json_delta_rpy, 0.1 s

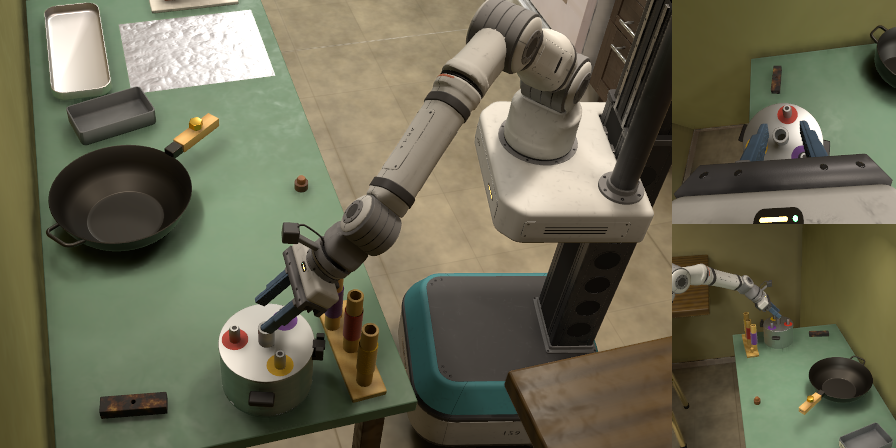R 618 537 170, 67 13 -73, 19 -98 0, 44. Camera 600 1373 1250, -6 -69 -72, -100 4 5

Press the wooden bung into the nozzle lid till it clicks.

{"arm": {"position": {"x": -3.2, "y": -20.6, "z": 0.6}, "rotation": {"roll": 0.1, "pitch": -0.3, "yaw": -2.1}}}
